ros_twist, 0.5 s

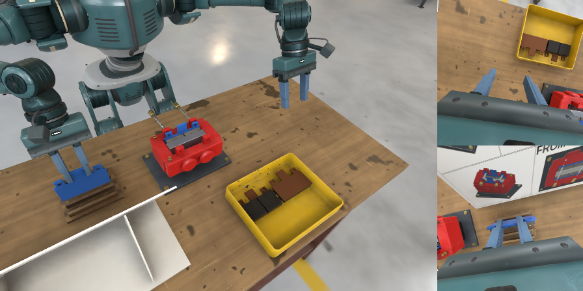R 482 -274 997, 37 0 -93, 0 -100 0, 28. L 566 283 1044, 37 1 -93, 0 -100 -1, 60. Base. Camera 911 -232 1480, -53 41 -74, 55 83 7

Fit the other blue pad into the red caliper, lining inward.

right_twist: {linear: {x: 0.004, y: 0.108, z: 0.141}, angular: {x: -0.03, y: -0.07, z: 0.00}}
right_gripper: {position: 0.000}
left_twist: {linear: {x: 0.000, y: 0.000, z: 0.000}, angular: {x: 0.00, y: 0.00, z: 0.00}}
left_gripper: {position: 0.060}
cmd_vel: {linear: {x: 0.000, y: 0.000}, angular: {z: 0.000}}
